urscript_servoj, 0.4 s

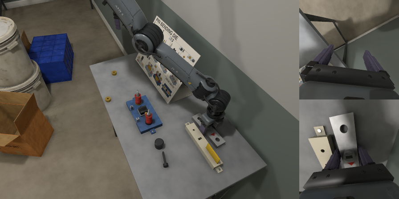R joints 26 19 38 34 5 -66 26, 436 -587 15, 0 0 -100, 96 29 0, 55. L joints -50 9 -7 134 -4 -84 -13, 150 220 153, 0 0 -100, 48 88 0, 94. Torso joints 668. Base. Camera 62 -1013 818, 14 63 -76, 97 -22 -1
servoj([0.4538, 0.3330, 0.6653, 0.5961, 0.0912, -1.1493, 0.4623]) # right
rq_move(105) # right
servoj([-0.8714, 0.1646, -0.1278, 2.3452, -0.0623, -1.4639, -0.2270]) # left
rq_move(0) # left
set_torso([0.668])
set_base([0.000, 0.000, 0.0000])

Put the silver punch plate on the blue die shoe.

servoj([0.4464, 0.3274, 0.6665, 0.6203, 0.0932, -1.1652, 0.4608]) # right
rq_move(154) # right
set_base([0.000, 0.000, -0.0001])
